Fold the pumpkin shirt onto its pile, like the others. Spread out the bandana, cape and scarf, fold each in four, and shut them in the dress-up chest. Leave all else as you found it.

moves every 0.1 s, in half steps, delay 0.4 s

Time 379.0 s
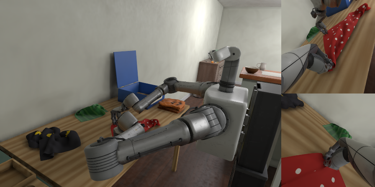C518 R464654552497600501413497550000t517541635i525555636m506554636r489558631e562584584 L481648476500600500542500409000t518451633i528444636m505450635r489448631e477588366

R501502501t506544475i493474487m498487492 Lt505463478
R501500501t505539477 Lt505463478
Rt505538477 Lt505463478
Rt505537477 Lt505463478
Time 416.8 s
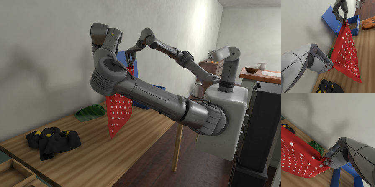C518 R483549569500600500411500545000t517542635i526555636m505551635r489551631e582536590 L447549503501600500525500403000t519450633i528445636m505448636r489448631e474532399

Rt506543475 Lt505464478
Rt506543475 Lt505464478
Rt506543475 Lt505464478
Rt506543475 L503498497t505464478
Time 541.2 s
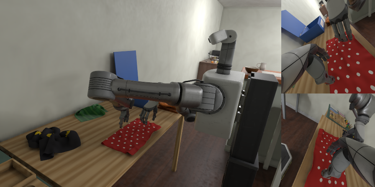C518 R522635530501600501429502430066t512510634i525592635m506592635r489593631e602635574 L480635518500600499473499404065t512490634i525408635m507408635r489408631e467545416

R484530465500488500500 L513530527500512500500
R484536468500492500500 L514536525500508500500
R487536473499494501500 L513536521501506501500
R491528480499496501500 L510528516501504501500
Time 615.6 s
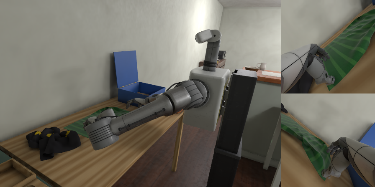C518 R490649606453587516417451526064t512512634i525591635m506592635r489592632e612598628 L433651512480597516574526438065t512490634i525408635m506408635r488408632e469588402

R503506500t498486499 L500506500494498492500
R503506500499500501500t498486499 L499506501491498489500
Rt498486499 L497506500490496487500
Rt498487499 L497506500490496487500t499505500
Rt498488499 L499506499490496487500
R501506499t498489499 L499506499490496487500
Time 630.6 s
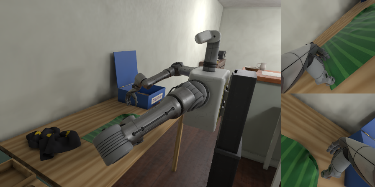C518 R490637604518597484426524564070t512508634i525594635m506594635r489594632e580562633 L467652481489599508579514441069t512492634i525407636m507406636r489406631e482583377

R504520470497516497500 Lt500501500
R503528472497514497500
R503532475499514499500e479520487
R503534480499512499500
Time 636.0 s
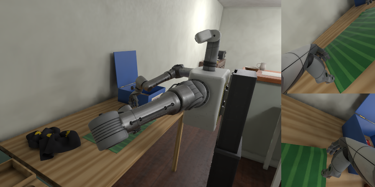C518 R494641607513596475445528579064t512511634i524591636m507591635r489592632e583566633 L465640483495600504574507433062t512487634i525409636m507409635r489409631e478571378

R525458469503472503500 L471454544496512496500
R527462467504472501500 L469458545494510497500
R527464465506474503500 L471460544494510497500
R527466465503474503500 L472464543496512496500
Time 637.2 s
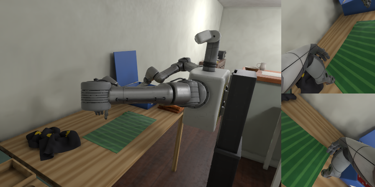C518 R507619591516598494409518538065t512511634i524591636m507592635r489592632e595551636 L450617506505600492555491417065t512490634i525408636m507408635r489408631e464550399

R518484473500474503500 L494490523500514500500
R518486473500472500500 L496490521500512500500
R517488474500474500500 L497492517499512501500
R514490477499478501500 L499496513499512501500
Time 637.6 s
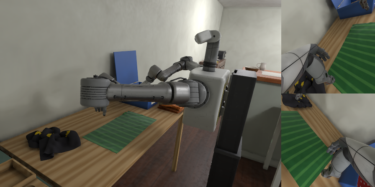C518 R510615586516599497403516518065t512511634i524591636m507592635r489592632e598548636 L448614512505600492546491412065t512490634i525408636m507408635r489408631e462548404

R513494482499482501500 L500498511500508500500
R510496487499486501500 L501496507500506500500
R506498491
L500498500
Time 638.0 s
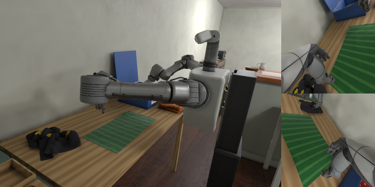C518 R514613581515599500401515499065t512511634i524591636m507592635r489592632e600545636 L447612516503599491538490408065t512490634i525408636m507408635r489408631e460547408

hold
hold
hold
hold
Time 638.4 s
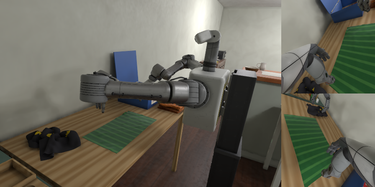C518 R515612578514599501401514491065t512511634i524591636m507592635r489592632e602545636 L446612517503599490534490407065t512490634i525408636m507408635r489408631e460547410

L504498499
L504500499
hold
hold
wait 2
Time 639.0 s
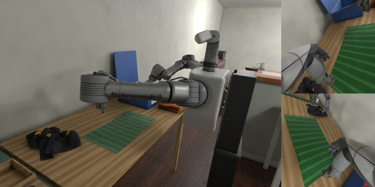C518 R515612578514599501401514491065t512511634i524591636m507592635r489592632e602545636 L446612517503599490534490407065t512490634i525408636m507408635r489408631e460547410

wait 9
R501502490500494500500 L503502506500504500500
R500508480501490501500 L503506514503510500500
R498512470500484503500e480502500 L504512521503516500500
R498516465499480504500e470460493 L506516525503518500500
R498520459497476503500e462458490 L507520530501522501500
R497522455500474503500e460488495 L509522534503524500500
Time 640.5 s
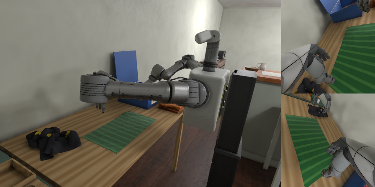C518 R515613577514599501402514489065t512511634i524591636m507592635r489592632e601545636 L447613518503599490532490406065t512490634i525408636m507408635r489408631e460547411

R496524453499474504500 L510524535503524500500
R496526453497474503500 L510524535503524500500
R494528455497474503500 L511526534503524500500
R494528455499474504500 L510526532503524500500
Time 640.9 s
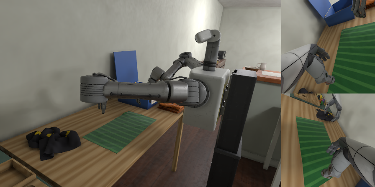C518 R514617570512599503404512474065t512511634i524591636m507592635r489592632e596540635 L447617524501600491518491402065t512490634i525408636m507408635r489408631e458549416

R494528455499474504500 L510528532503526500500
R493528456499474504500 L511528534503526500500
R491530458499474504500 L513530535501524501500
R490532456496474504500 L513530535501524501500
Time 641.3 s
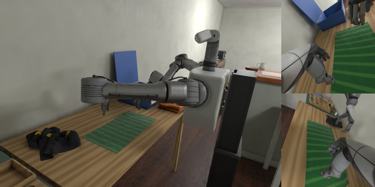C518 R513623560509600504411510456065t512511634i524591636m507592635r489592632e588545634 L449623532501600493501493400065t512490634i525408636m507408635r489408631e457553423

R490532456496474504500 L513530535503522500500e500524545
R490530453497476503500 L513530535504520499500e502526544
R487532451497478503500 L516532538506520500500e503528545
R484534448496478504500 L519534541506520500500
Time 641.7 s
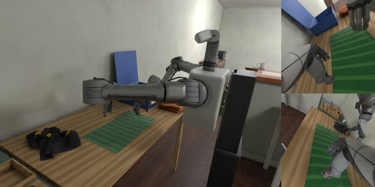C518 R510629551506600504421507439065t512511634i524591636m507592635r489592632e580551633 L451629540499600494482494402065t512490634i525408636m507408635r489408631e456557432

R483534449496478504500 L517532542504518499500
R484536451497478503500e450524473 L517534540504516499500
R487538459497478503500e455516475 L516538532504518499500
R491540469496480504500e463514478 L513540524504518499500
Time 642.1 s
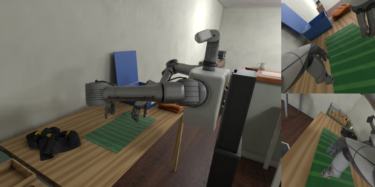C518 R507637541503600503433504426065t512511634i524591636m507592635r489592632e570557629 L454636548499600497467497406065t512490634i525408636m507408635r489408631e456562441

R496542482497486503500e479522485 L509542514503512500500
R499538493499492501500 L503538506501506501500
R503534497499496501500 L503532500501504501500
R503528497 L504526499
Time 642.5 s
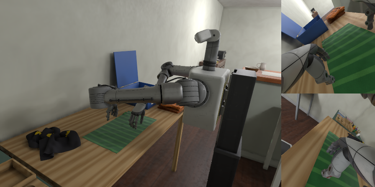C518 R504645532501600501446501416065t512511634i524591636m507592635r489592632e560562624 L457645556501600500454500411065t512490634i525408636m507408635r489408631e457569451

R501516499 L501514499
hold
Lr500501500
Ri501501500 L501500499t500495500i500502500m500502500r500504500
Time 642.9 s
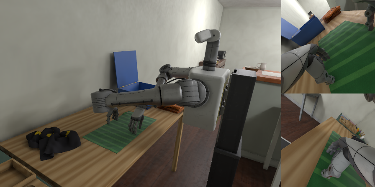C518 R503653530500600500451500413065t512511634i524591636m507592635r489592632e557567621 L457652558501600501450501413065t512490634i525408636m507408635r489408631e459576455

Lt500490500i499505500m500503500r500505500
Lt500488499i499506500m500504500
Lt500490499i500506500m500505500r500504500
Lt500491498i500507499m500507499r500506500
Rt501504500i500497500m500497500r500497500 Lt501482496i500513498m500510499r500507500
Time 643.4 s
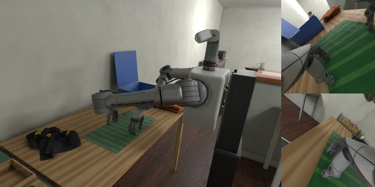C518 R503654530499600499451499413065t512510634i525591636m507591635r489592632e558569621 L457654558500600501450501413065t512489634i525409636m507408635r489409631e460577455

Rt501505500i500496500m500495500r500495500 Lt503469490i499521495m500514497r500507500
Ri500495500 Lt503465487i499523494m500515497r500506500
Rt501505500i500495500m500495500r500495500 Lt502474489i499518495m499513497r500507500
Ri500495500m500495500r500495500 L501498499t500486494i499512497m499510498r500508500
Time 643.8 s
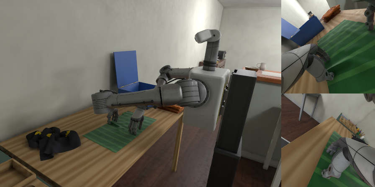C518 R503654530499600499451499413065t512510634i525591636m507591635r489592632e558569621 L457654558500600501450501413046t514477634i525416636m507414635r489415632e460577455

Rt501504500i500495500m500495500r500495500 Lt499489496i498513496m500508499r500508500
Rt501504500i500495500m500495500r500495500 Lt500487494i498515495m500507499r500508500
Rt501504500i500495500m500495500r500494500 Lt500485493i498516494m500507499r500507500
Rt501504500i500494500m500495500r500494500 Lt500484492i499518493m500506499r500506500
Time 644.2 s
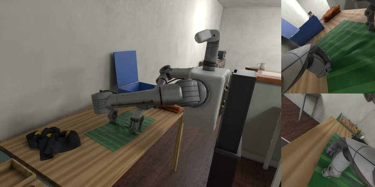C518 R503654530499600499451499413057t513514634i525587636m507586635r489586632e558569621 L457654558500600501450501413000t520446624i524436632m506432632r489424632e460577455

Rt501504500i500494500m500495500r500494500 Lt501483491i498519493m500505500r500505500
Rt501504500i500494500m500495500r500494500 Lt501482490i498520492m500505499r500504500
Rt501504500i500494500m500495500r500494500 Lt501482490i497521492m500505499r500504500
Rt501504500i500494500m500495500r500494500 Lt501482490i497522491m500504499
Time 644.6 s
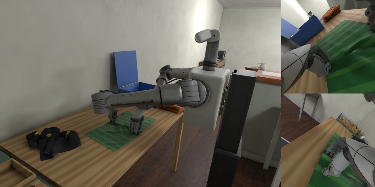C518 R503654530499600499451499413048t513517634i525583636m507580635r489580632e558569621 L457654557500600501450501413000t520445626i523437633m506441631r489434632e460577455

Rt501505500i500494500m500495500r500494500 Lt501482490m500504500r500503500
Ri500493500m500495500r500494500 Lt497517508i501500501m500493505
Rt501505501i500493500m500494500r500494500 Lt497513508i507502501m501496505r500505500
Ri500493500m500494500r500494500 Lt498510506i505504500m501499503r500506500
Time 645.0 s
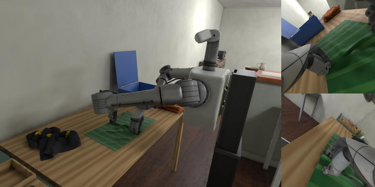C518 R503654530499600499451499413039t514521634i525577636m507574635r489572632e558569621 L457654557500600501450501413000t520443626i526438634m506446630r489440632e460577455

R501498499500500500500t501505500i500493500m500494500r500494500 L501498499t499502503i501506500m500503501
Rt501508500i500493500m500494500r500494500 Lt500497501i500505500m500505500
R501500499t501508499i500492499m500494499r500494499 Lt501496500i500506500
Rt501507500i499492499m500494500r500494499 Lt501495500i500507499
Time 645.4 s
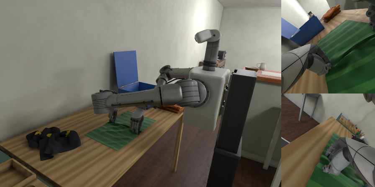C518 R503654530499600499451499413028t514525634i525570636m507568636r489564632e558569621 L457654558500600501450501413000t519451632i524437636m506443634r489444632e460577455

Rt501507500i499493500m500495500r500495500 Lt501492498i499506498
Ri500494500m500495500 Lt503475490i497514494m499508496
Rt501507500i500493499m500494500 Lt505460479i494522489m498513493
Rt501508499 Lt506455474i493526487m498514492
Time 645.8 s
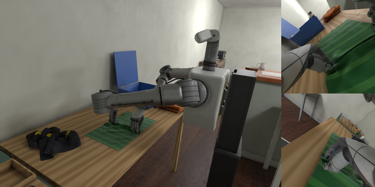C518 R503654530499600499451499413013t515532635i525562636m507560635r489557632e558569621 L457654558500600501450501413000t518454635i525442636m507447636r489448632e460577455

Rt501507498i499497499m499498499 Lt506458475i492525487
Rt503525491i496488495m499492496 Lt506458476
Rt505540482i494480490m499487493 Lt505459476
Rt507548475i493475487m499484492 Lt505460476
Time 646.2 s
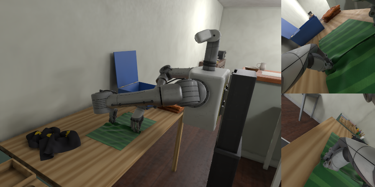C518 R503653530499600499451499413003t516536635i526555636m507555636r489552632e558569621 L457654557500600501450501413000t518450635i527444636m507449635r489448632e460577455

Rt507547475m497484491 Lt505461476
Rt507547475 Lt505461476
Rt507547475 Lt505461476
Rt507547475 Lt505461476
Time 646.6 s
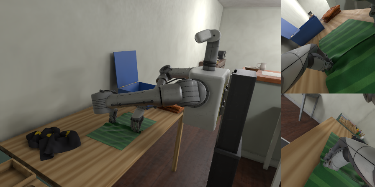C518 R503653530499600499451499413000t516537635i524552635m508554636r489552632e558569621 L457654557500600501450501413000t519447634i527443637m507451634r489448632e460577455

Rt507547475 Lt505461476
Rt507547475 Lt505461476
Rt507547475 Lt505461476
Rt507547475 Lt505461476
Rt507547475 Lt505461476
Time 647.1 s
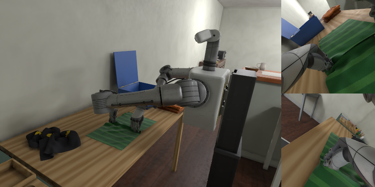C518 R503653530499600499451499413000t516538635i525552635m508555637r489552632e558569621 L457654557500600501450501413000t519447634i527442637m507452634r489448632e460577455

Rt507547475 Lt505461476
Rt507547475 Lt505461476
Rt507547475 Lt505461476
Rt507547475 Lt505461476
Rt507547475 Lt505461476
Rt507547475 Lt505461476
Rt507547475 Lt505461476
Rt507547475 Lt505461476
Rt507547475 Lt505461476
Rt507547475 Lt505461476
Rt507547475 Lt505461476
Rt507547475 Lt505461476
Rt507547475 Lt505461476
Rt507547475 Lt505461476
Rt507547475 Lt505461476
Rt507547475 Lt505461476
Rt507547475 Lt505461476
Rt507547475 Lt505462477m499505497
Rt507547475 Lt505462476
Rt507547475 Lt505462477
Rt507547475 Lt505462477
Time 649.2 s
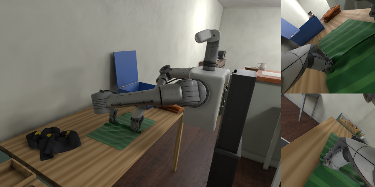C518 R503653530499600499451499413000t516538635i525552635m508555637r489552632e558569621 L457654557500600501450501413000t519446633i527442637m506457631r489448632e460577455

Rt507547475 Lt505463477i491528486
Rt507547475 Lt505463477
Rt507547475 Lt505463477
Rt507547475 Lt505463477
Rt507547475 Lt505463477
Rt507547475 Lt505463477
Rt507547475 Lt505463477
Rt507547475 Lt504467481i492524489m500500499r500498500
Rt507547475 L501496499t499493495i496506496m501484504r500484502
Rt507547475 Lt495526502i498481500m503463507r500471502
Rt507547475 L503494500t494536502i498471499m501462505r500471500
Rt507547475 L503492500t493539502m501467503r500477498
Rt507547475 L501490499t496524499i499485499m499484499
Rt507547475 L501490499t498515498m499490499
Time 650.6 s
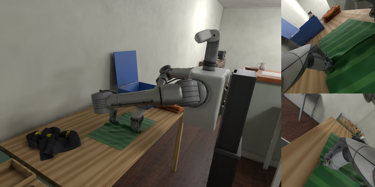C518 R503653530499600499451499413000t516538635i525552635m508555637r489552632e558569621 L457653557501600501450501413000t519446633i527439637m506452631r489439633e460577455

Rt507547475 L501490499t499506499m499496499
Rt507547475 L501490499t500501500m499500500
Rt507547475 L501490499m500501500
Rt507547475 L501490499
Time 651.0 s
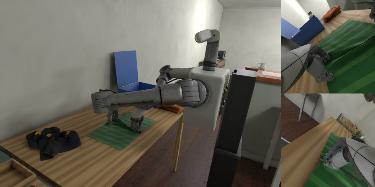C518 R503653530499600499451499413000t516538635i525552635m508555637r489552632e558569621 L457652558500600501450501413057t513485634i525412636m507412636r489411632e459577455

Rt507547475 L501492499t500499500
Rt507547475 L501492499
Rt507547475 L503492500
Rt507547475 L503492500
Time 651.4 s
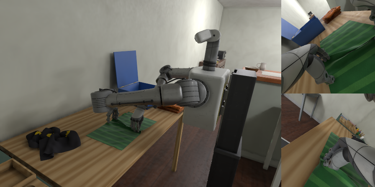C518 R503653530499600499451499413000t516538635i525552635m508555637r489552632e558569621 L457650558500600501450501413062t512488634i525411636m506410635r489410632e459576454

Rt507547475 L501494499
Rt507547475 L501494499
Rt507547475
Rt507547475
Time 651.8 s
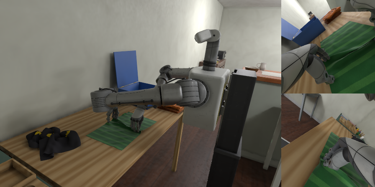C518 R503653530499600499451499413000t516538635i525552635m508555637r489552632e558569621 L457649558500600501450501413061t512488634i525411636m507411635r489410632e459575454

Rt507547475
Rt507547475
Rt507547475 L503500500
Rt507547475 L504506501
Rt507547475 L504510501500498500500
Rt507547475 L506512503
Rt507547475 L506514506
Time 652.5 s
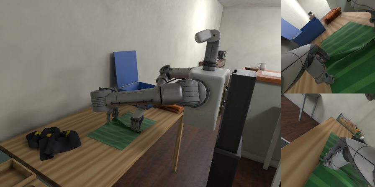C518 R503653530499600499451499413000t516538635i525552635m508555637r489552632e558569621 L457648558500600501450501413061t512488634i525411636m507411635r489410632e459574454

Rt507547475 L506516506
Rt507547475 L504514504
Rt507547475 L506512503
Rt507547475 L506508503
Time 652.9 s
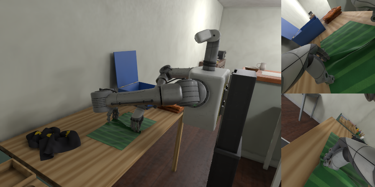C518 R503653530499600499451499413000t516538635i525552635m508555637r489552632e558569621 L458650558501600501451501413061t512488634i525411636m507411635r489410632e459576455

Rt507547475
Rt507547475
Rt507547475
Rt507547475 Lm500498501
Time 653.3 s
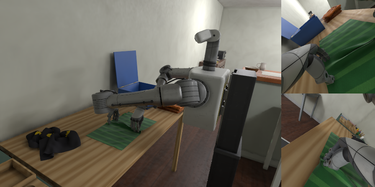C518 R503653530499600499451499413000t516538635i525552635m508555637r489552632e558569621 L458654560501600501451501413061t512488634i525411636m507411635r489410632e460578456

Rt507547475 Lt501497500i500503500m500502501r500503500
Rt507547475 Lt501495500i500505500m500504501r500505500
Rt507547475 Lt501495500i500505500m500505500
Rt507547475 Lt501495500i500505500m500505500r500505500
Rt507547475 Li500505500m500505500r500506500
Rt507547475 Lt501496500i500506499m500504500
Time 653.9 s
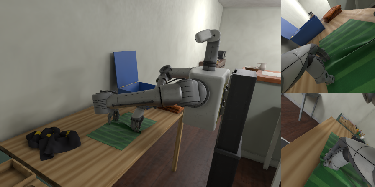C518 R503653530499600499451499413000t516538635i525552635m508555637r489552632e558569621 L459654560501600502451502413059t512487634i525412636m507412635r489411632e460578457

Rt507547475 Li500506499m500504500r500506500
Rt507547475 Lt501496500i500505500m500504500r500506500
Rt507547475 Lm500504500r500506500
Rt507547475 Lt501496500i500504500m500504500r500506500
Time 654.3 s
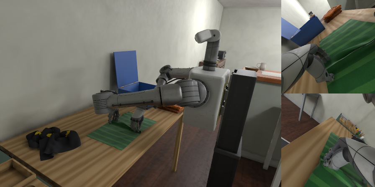C518 R503653530499600499451499413000t516538635i525552635m508555637r489552632e558569621 L459654560501600502451502413048t513481634i525417636m507417635r489418632e460578457

Rt507547475 Lt501496500i500505500m500504501r500506500
Rt507547475 Li500505500m500504501r500506500
Rt507547475 Lt501496500i500505500m500504500r500506500
Rt507547475 Lt501496500i500505500m500505500r500506500
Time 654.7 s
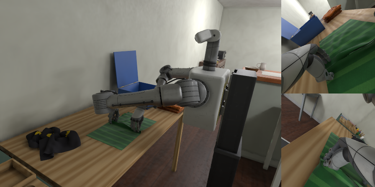C518 R503653530499600499451499413000t516538635i525552635m508555637r489552632e558569621 L459654560501600501451502413039t514478634i525422635m507422635r489425632e460578457

Rt507547475 Li500505500m500504500r500506500
Rt507547475 Lt501496501i500505500m500504501r500506499
Rt507547475 Li500506500m500504501r500506499
Rt507547475 Lt501495500i500506500m500504500r500506500
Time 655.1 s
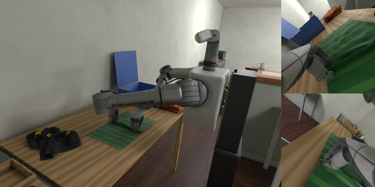C518 R503653530499600499451499413000t516538635i525552635m508555637r489552632e558569621 L459654560501600502451502413030t515474634i525427635m507427635r489433632e460578457

Rt507547475 Lt501493500i500506500m500505500
Rt507547475 Li500506499m500505500r500505500
Rt507547475 Lt501494500i500507500r500505500
Rt507547475 Lt501493499i500507499m500505500
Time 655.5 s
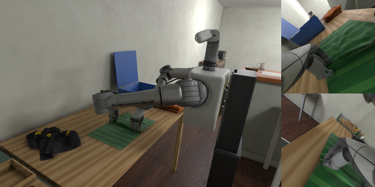C518 R503653530499600499451499413000t516538635i525552635m508555637r489552632e558569621 L459654560501600501451502413021t515470635i525433636m507432635r489440631e460578457

Rt507547475 Lt501492499i499507499m500505500
Rt507547475 Lt501496499i499503499m500506500
Rt507547475 Lt502481494i498511496m499505498r500499500
Rt507547475 Lt505464485i496520492m499509495
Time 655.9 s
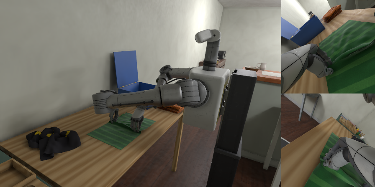C518 R503653530499600499451499413000t516538635i525552635m508555637r489552632e558569621 L459653560501600501451501413011t516465635i525438636m507438635r489447632e460578457

Rt507547475 Lt507454476i495525488m499512493
Rt507547475 Lt505459478i494522489
Rt507547475 Lt505461478
Rt507547475 Lt505461478i494524488m500510495r500501500
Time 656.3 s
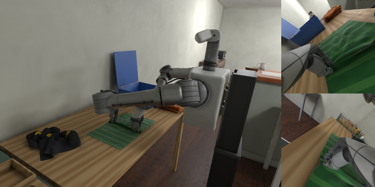C518 R503653530499600499451499413000t516538635i525552635m508555637r489552632e558569621 L459654560500600501451501413001t517460634i525445635m506441635r489448632e460578457

Rt507547475 Lt505462478i494525487
Rt507547475 Lt505461478
Rt507547475 Lt505461478m498511495
Rt507547475 Lt505461477
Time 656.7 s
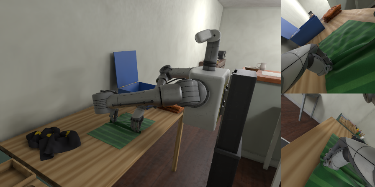C518 R503653530499600499451499413000t516538635i525552635m508555637r489552632e558569621 L459654560500600501451501413000t518455633i525444636m506443634r489447632e460578457

Rt507547475 Lt505461477
Rt507547475 L500504497t505461477
Rt507547475 Lt505461477
Rt507547475 Lt505461477
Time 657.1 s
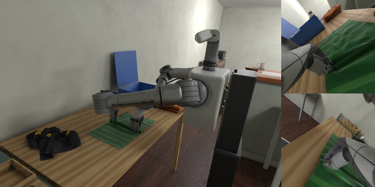C518 R503653530499600499451499413000t516538635i525552635m508555637r489552632e558569621 L459654560501600501451501413000t518455634i525444636m506444634r489448632e460578457

Rt507547475 Lt505461477
Rt507547475 Lt505461477
Rt507547475 Lt505461477
Rt507547475 L501504499t505461477
Rt507547475 Lt505461477
Rt507547475 Lt505461477
Rt507547475 Lt505461477
Rt507547475 Lt505461477
Rt507547475 Lt505461477
Rt507547475 Lt505461477
Rt507547475 Lt505461477
Rt507547475 Lt505461477
Rt507547475 Lt505461477
Rt507547475 Lt505461477
Rt507547475 Lt505461477
Rt507547475 Lt505461477
Rt507547475 Lt505461477
Rt507547475 Lt505461477
Rt507547475 Lt505461477
Rt507547475 Lt505461477
Rt507547475 Lt505461477
R501500499t507547475 L500502497t505461477
R501494499t507547475 L500498497t505461477
R501488499t507547475 L500490497t505461477
R501480499t507547475 L499480496t505461477
R501474499t507547475 L500472494499500501500t505461477
R501470499501500499500t507547475 L500468494t505461477e494474503
R501470501t507547475 L499468496t505461477e496478501
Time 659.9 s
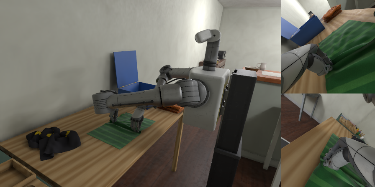C518 R503653530499600499451499413000t516538635i525552635m508555637r489552632e558568621 L459654560501600501451501413000t518455633i525444636m505444634r489448632e460578457

R500472500t507547475 L499470496t505461477
R501476499t507547475 L500474497t505461477
R501482499t507547475 L500480497t505461477
R501488499t507547475 L500486497t505461477
